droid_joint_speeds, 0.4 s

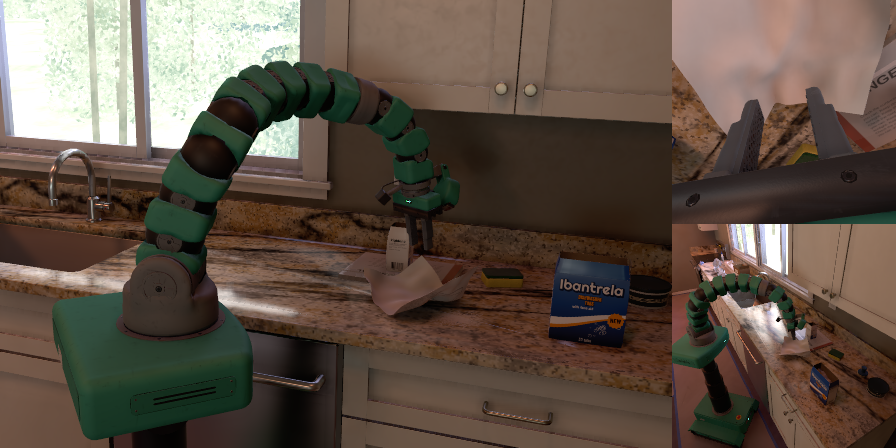R joints 27 10 -33 15 57 22 -11, 641 146 159, 19 3 -98, -21 98 -1, 36. Torso joints 422. Camera -260 -1191 619, 44 86 -26, 89 -45 3

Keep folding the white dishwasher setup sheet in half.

[-0.20, 0.20, 0.16, -0.04, -0.67, -0.01, 0.46, 0.67, -0.001]
